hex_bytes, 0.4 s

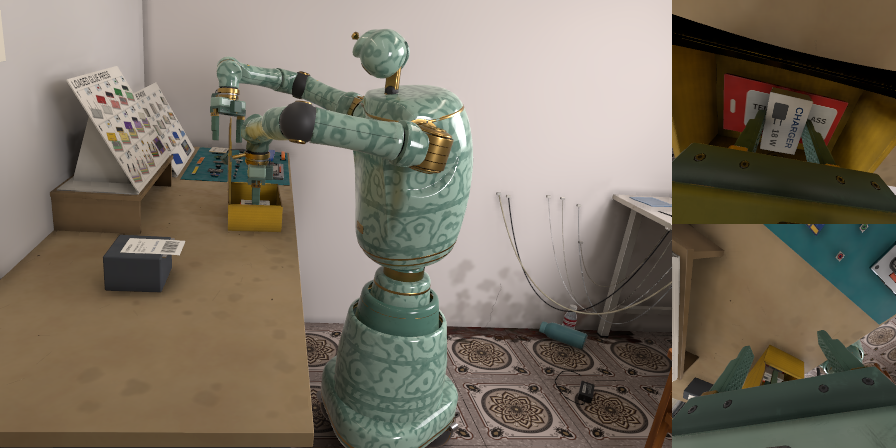R -315 358 1751, 4 97 -26, 60 18 78, 90. L -186 488 1490, 0 100 0, -14 0 99, 49. Base. Camera 528, 3 33 94, 100 -9 0

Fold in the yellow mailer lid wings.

8008008008008008002F67FC7FD7138008008006E5800800800
